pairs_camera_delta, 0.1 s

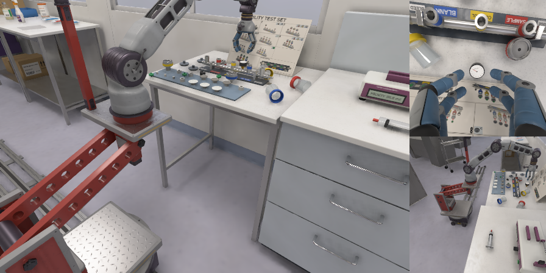R 216 -481 1349, -1 84 54, -87 -27 40, 46, tips 18 -32 146, 18 31 146, -18 31 146, -18 -31 146. Base. Camera 1316, 0 -83 -55

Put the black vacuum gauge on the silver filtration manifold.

position x=+3 y=+32 z=+22 rotation rx=+0.5 ry=-0.4 rz=-0.2 grip=+2 thumb thumb_x=+0 thumb_y=+1 thumb_z=+0 index index_x=+0 index_y=+2 index_z=+0 middle middle_x=+0 middle_y=+1 middle_z=+0 ring ring_x=+0 ring_y=-1 ring_z=+0 | base forward=+0 left=+0 turn_left=+0.0
